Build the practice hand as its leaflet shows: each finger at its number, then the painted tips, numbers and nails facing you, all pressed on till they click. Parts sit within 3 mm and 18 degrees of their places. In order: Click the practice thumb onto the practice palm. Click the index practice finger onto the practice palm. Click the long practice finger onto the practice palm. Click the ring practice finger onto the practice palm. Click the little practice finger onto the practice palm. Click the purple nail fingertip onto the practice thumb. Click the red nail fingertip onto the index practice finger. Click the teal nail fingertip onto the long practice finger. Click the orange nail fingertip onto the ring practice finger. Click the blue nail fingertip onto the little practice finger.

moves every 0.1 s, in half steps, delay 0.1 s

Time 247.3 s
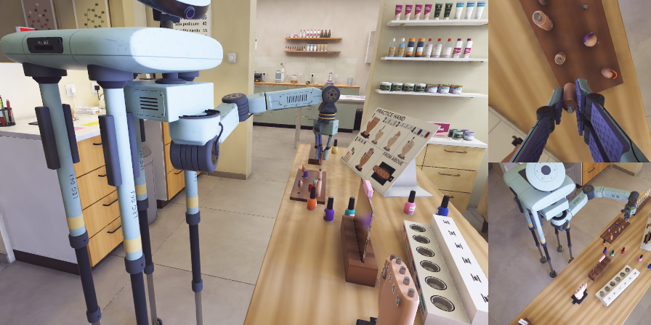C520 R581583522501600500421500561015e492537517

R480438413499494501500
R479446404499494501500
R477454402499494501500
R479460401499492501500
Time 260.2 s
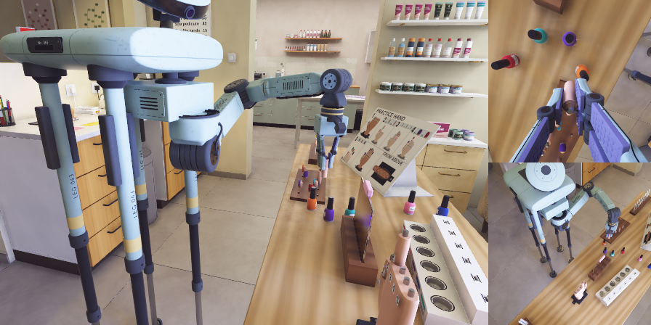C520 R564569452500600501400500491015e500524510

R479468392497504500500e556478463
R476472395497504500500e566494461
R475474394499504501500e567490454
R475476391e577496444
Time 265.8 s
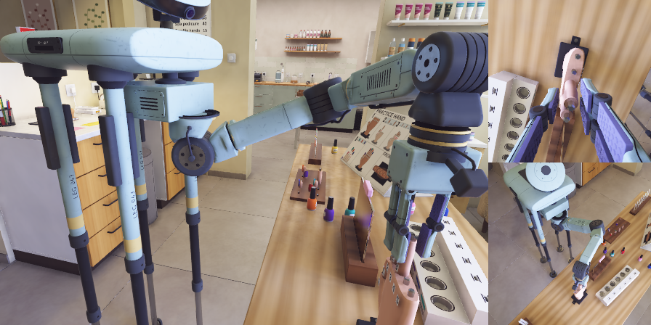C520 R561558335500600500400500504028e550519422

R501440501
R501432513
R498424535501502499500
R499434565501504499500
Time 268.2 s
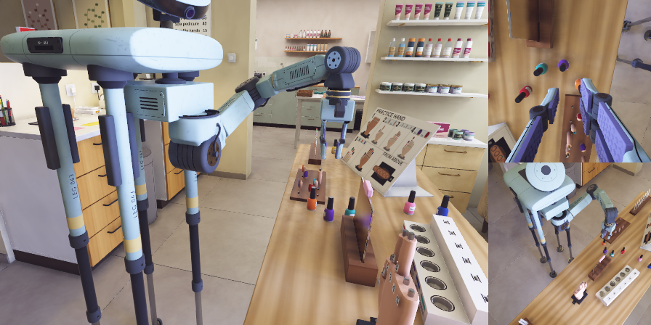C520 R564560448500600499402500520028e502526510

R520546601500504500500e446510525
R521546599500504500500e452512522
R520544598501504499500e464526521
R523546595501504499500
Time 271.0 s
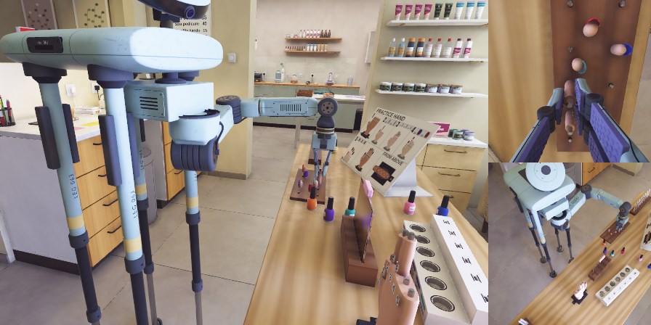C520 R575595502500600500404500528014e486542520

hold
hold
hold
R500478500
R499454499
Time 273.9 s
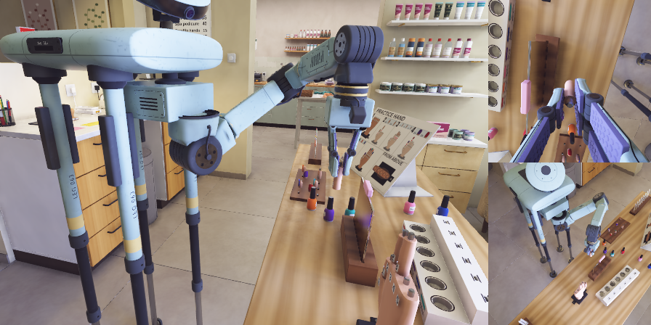C520 R552550387500600501400500510014e537512470

R483484394500496500500e541496399
R485486389499496499500e537502392
R487484392499496499500e531504392
R490486392499496499500e518498393
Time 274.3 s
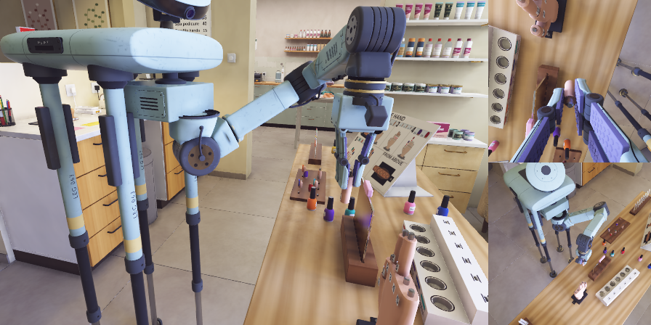C520 R549547364500600501400500506014e546512447

R499490392499494499500
R509494391
R528502397497496500500
R546510413499496499500
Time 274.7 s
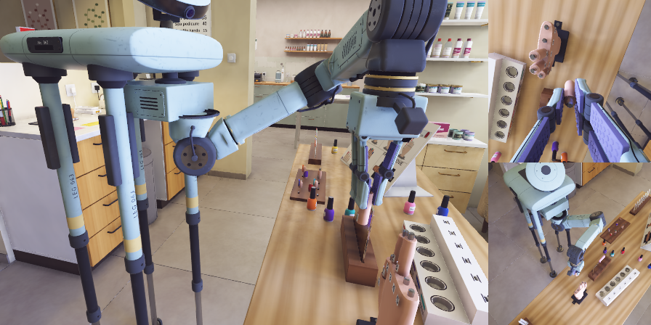C520 R549545341499600501400499503014e546511424

R553514440499496499500
R544514465
R527508488
R513502499
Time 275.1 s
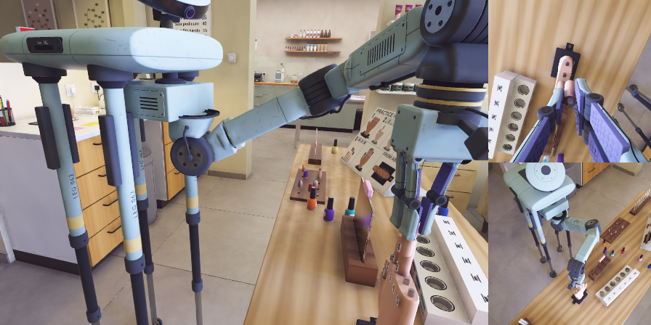C520 R559547329499600501400499501013e546514414

hold
hold
hold
hold
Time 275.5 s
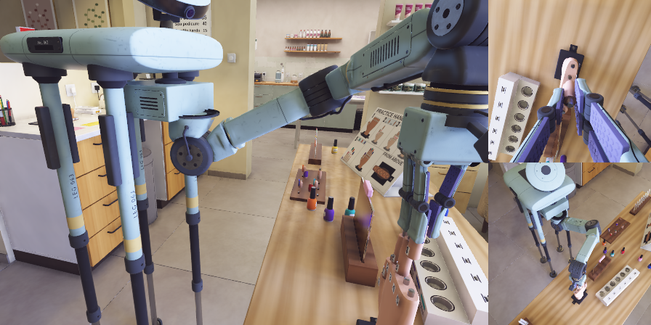C520 R560547329500600500400500501013e546514414

R501518499
R501534499
R501542499
R500536500
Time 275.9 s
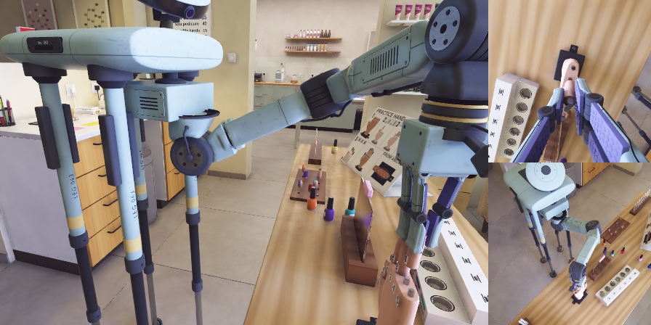C520 R560553329500600500400500501013e547516415

R499528501
R500520500
hold
hold
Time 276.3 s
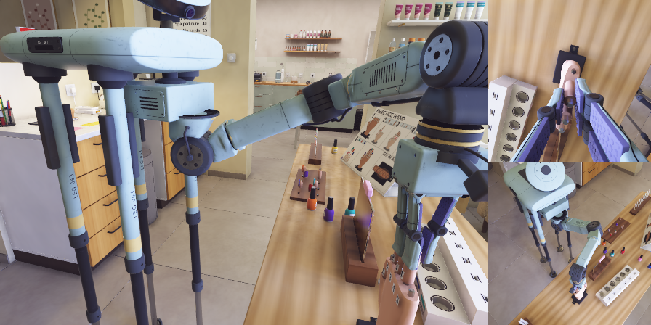C520 R560558329500600500400500501013e548518416

hold
hold
R500508500
R500516500
R500520500
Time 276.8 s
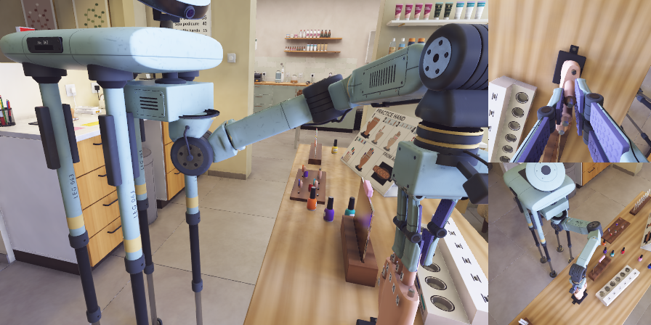C520 R560559329500600500400500501013e549518416

R500520500
R501522499
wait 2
R501508499
R501498499
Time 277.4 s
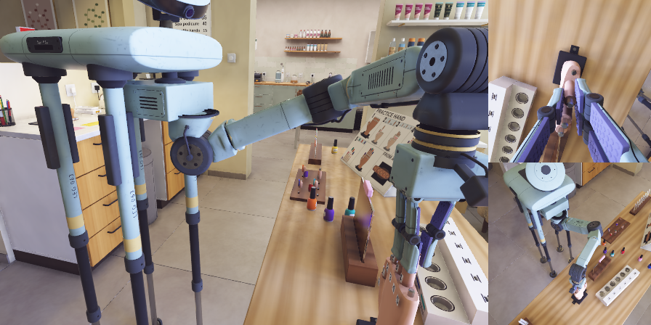C520 R559559329500600500400500501013e549519416

R501494499
hold
hold
R501494499500500500513
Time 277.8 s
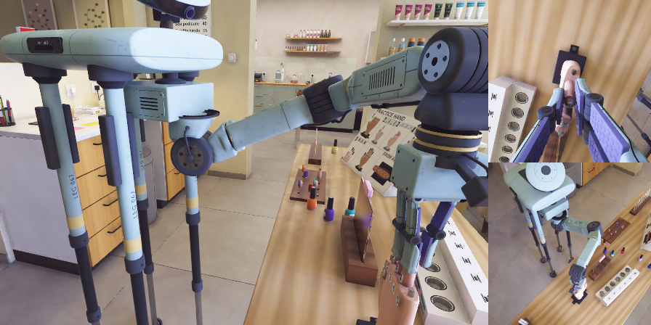C520 R560559329500600500400500501013e549518416

hold
hold
hold
hold
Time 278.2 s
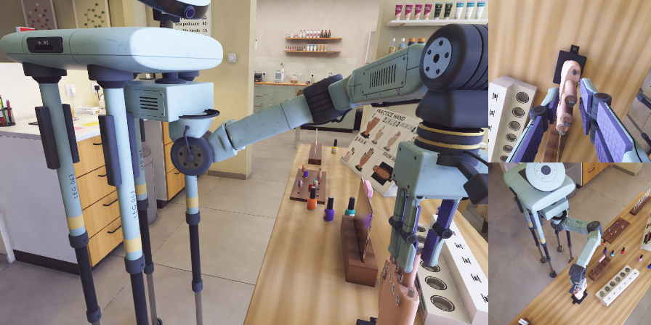C520 R560558329500600500400500501027e548518416

hold
R499492501
R500474500
R500456500
R500446500
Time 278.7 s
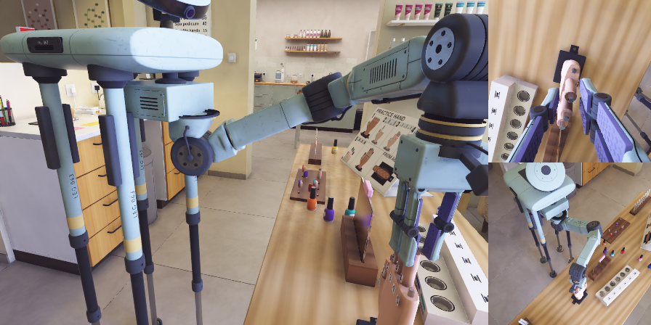C520 R560553329500600500400500501027e547516415

R501438513500498500500
R500428534500496500500
R501434564500494500500
R500458589500492500500
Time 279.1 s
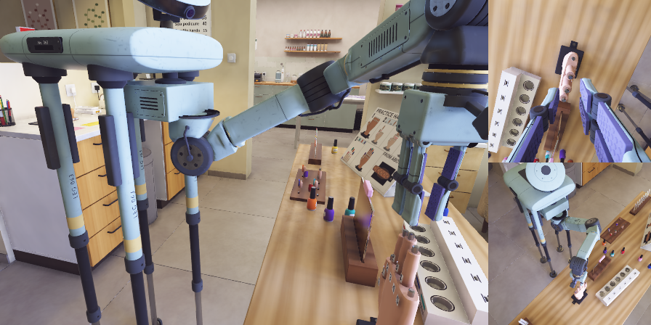C520 R560539336500600500400500498027e545510419

R500484603500492500500
R499500607500492500500
R499510610501492501500
R500516609501494501500
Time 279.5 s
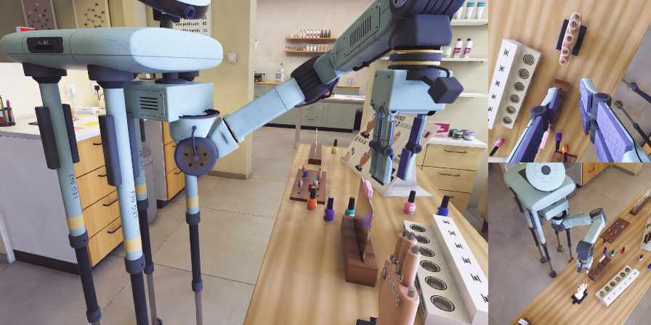C520 R559538358501600499400501492027e544509442

R501520610501494501500
R500522609501492501500
R501524608503492503500
R501526608503492503500
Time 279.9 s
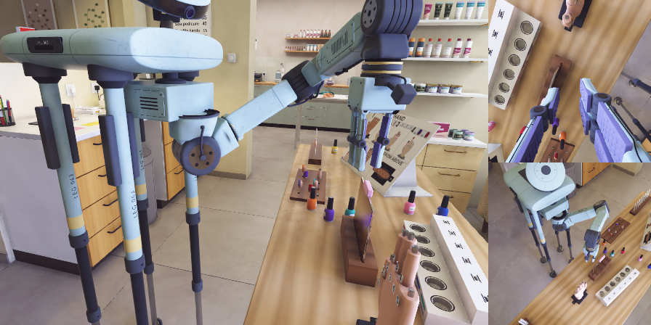C520 R559542382501600500401501487027e540513464

R501526608501492501500
R501528608501492501500
R503528606501492501500
R504530608501494501500e442524587
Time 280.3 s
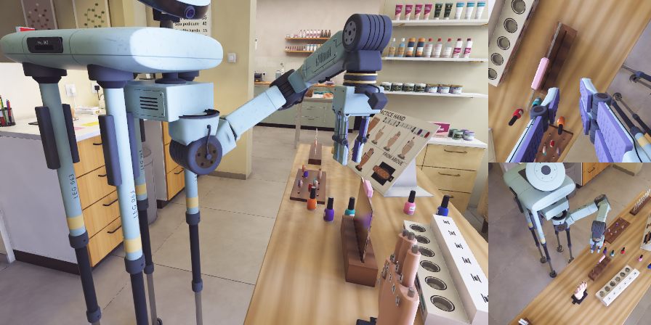C520 R559547404500600500402500482027e533520484

R504532608501494501500e431514584
R504532605501492501500e430516577
R506534603500492500500e421508568
R507536602500492500500e424514560
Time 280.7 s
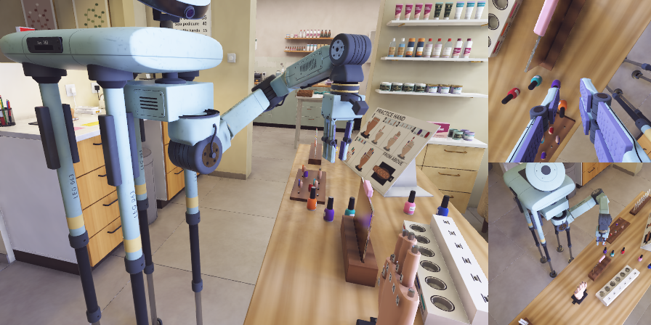C520 R560554427500600499403500477027e517523501

R510536602501492501500e424508551
R511538601501494501500e426506544
R514540601501494499500e434516539
R516540599501492499500e444528535
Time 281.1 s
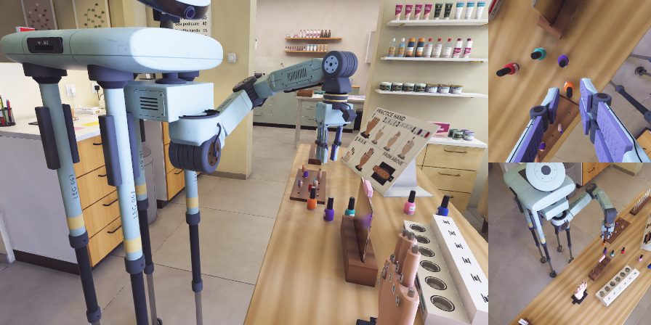C520 R562563448500600500404500472027e502526511

R517540601500492500500e442510526
R518540599500492500500e445504520
R523540601503492500500
R526540595501492499500
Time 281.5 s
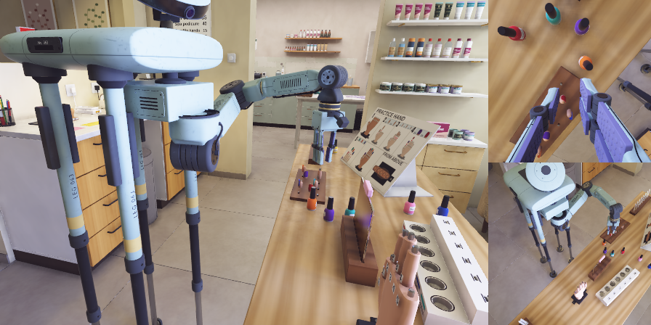C520 R566571470500600500406500466027e491530516

R527540597500492500500
R527538597500494500500
R527540597501494499500
R527540594501492499500
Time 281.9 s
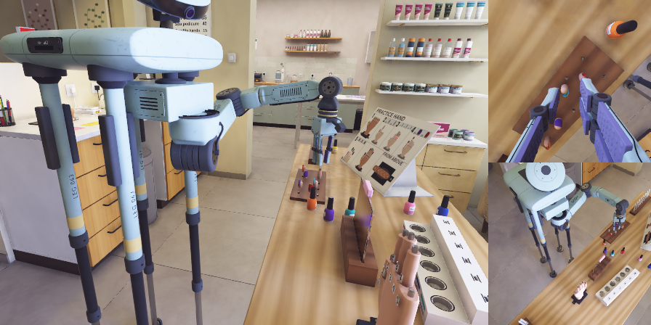C520 R572580491500600499408499461027e487537518

R528540595503492500500
R530540594503492500500
R526536581501494499500
R519528560501496499500
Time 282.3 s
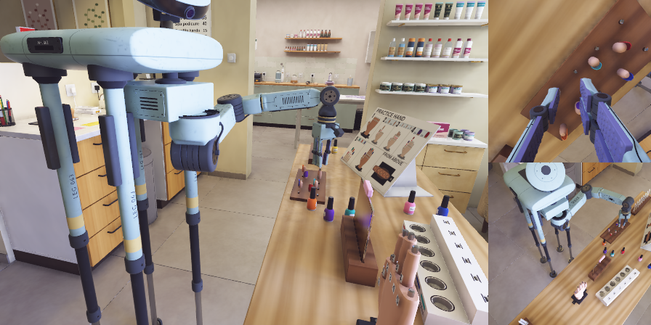C520 R577588510499600499410499456027e489541519

R512516536
R507506516501498499500
R503500503
hold
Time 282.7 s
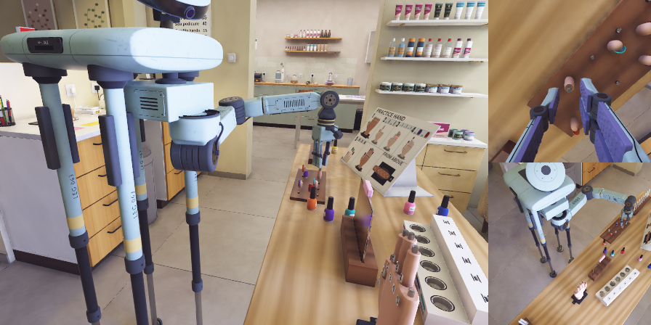C520 R578591516500600500411499455027e489543519

hold
hold
R501518499
R501538499
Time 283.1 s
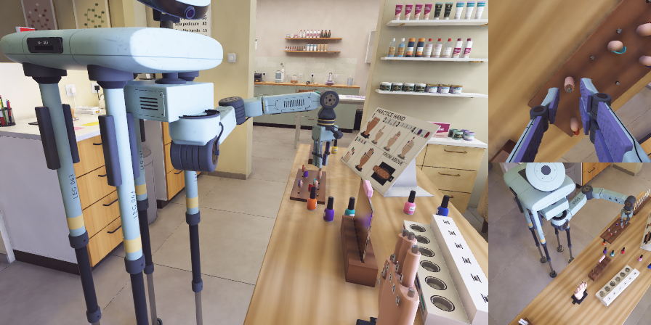C520 R579592515500600500411500455027e489543519

R500548500
R499542501
R500526500
hold
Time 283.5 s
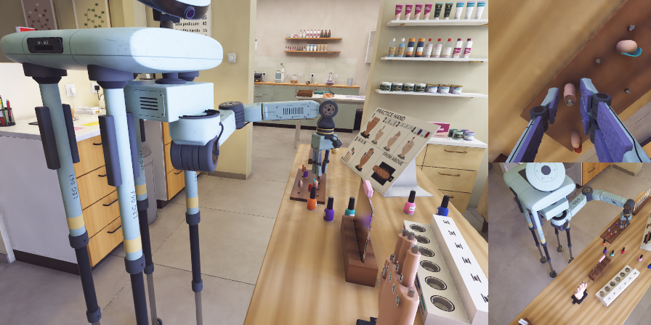C520 R579600515500600500411500455027e489547520

hold
R500500500500500500473
hold
hold
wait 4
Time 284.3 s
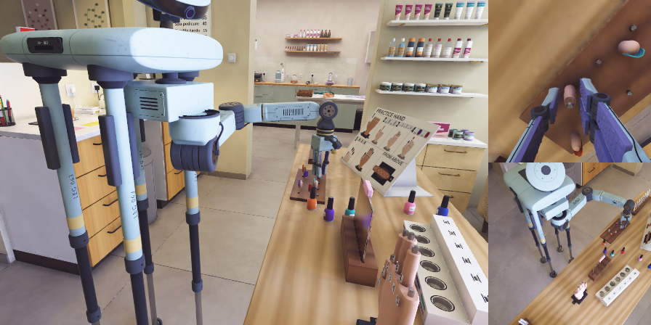C520 R579600515500600500411500455020e489547520

hold
hold
hold
hold
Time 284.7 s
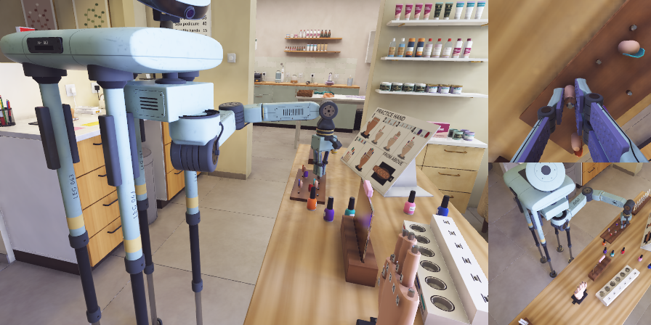C520 R579600515500600500411500455013e489547520

hold
hold
hold
R500478500
R499454499
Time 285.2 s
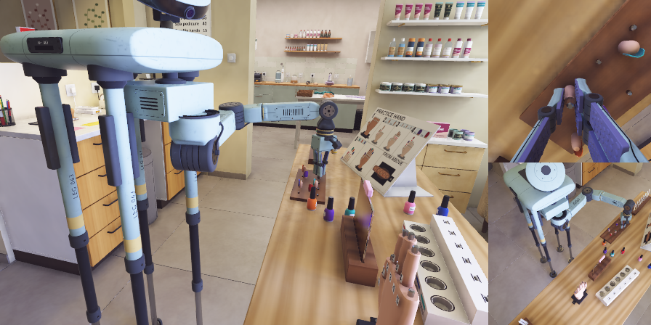C520 R579599515500600500411500455013e489547520

R496436487500502500500
R495430472500504500500
R487432446500506500500
R481440423500508500500
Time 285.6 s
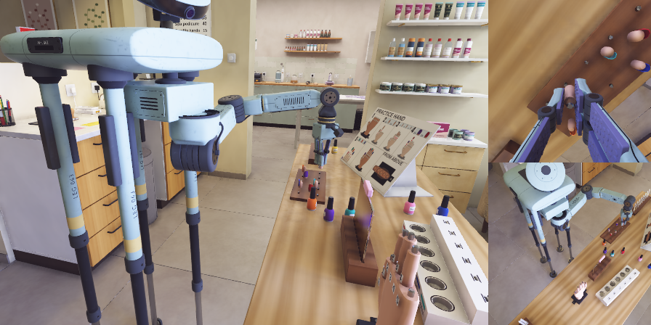C520 R577585509500600500410500457013e489539519

R479448409500508500500
R477456402499508501500
R476466401499508501500
R476470398499508501500
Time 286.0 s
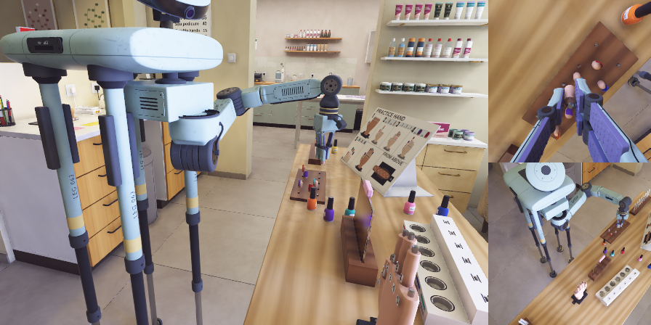C520 R572575489501600501407501463013e489533517

R476474398499506501500
R475474394499506501500
R476476398499508501500
R476476395499508501500
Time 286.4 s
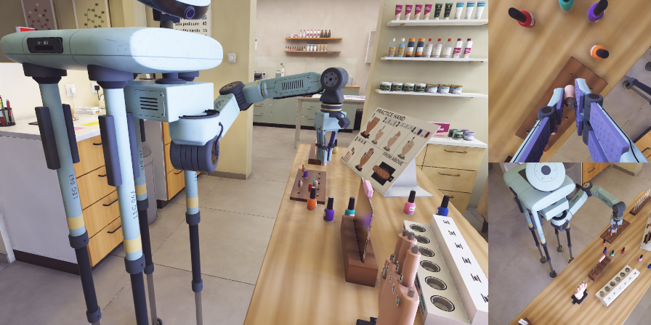C520 R567569467500600501405501468013e493528514

R477476394499508501500
R477476396497508500500
R477478394497508500500
R477480396499508501500
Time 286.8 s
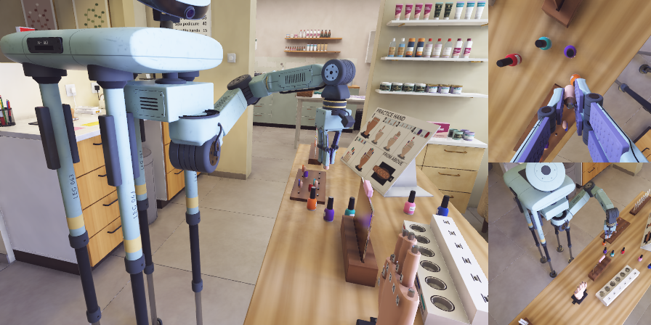C520 R563564444500600500404500473013e502522509

R479480395500508500500e567494463
R477480396500506500500e568496458
R477480394497506500500e567488449
R477480396499508501500e571498444
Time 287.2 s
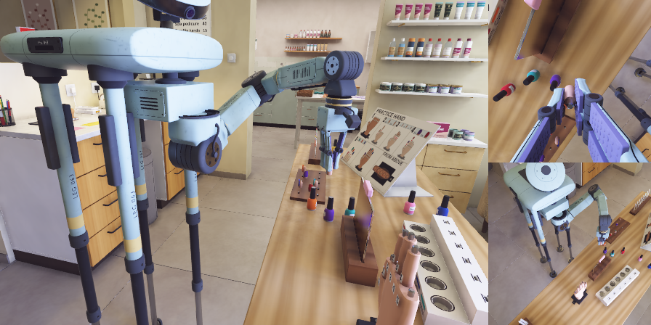C520 R558560422500600501402500478013e516519499

R477480396499508501500e572496436
R480482396500508500500
R479480395499508499500
R477480394499508499500e556484417
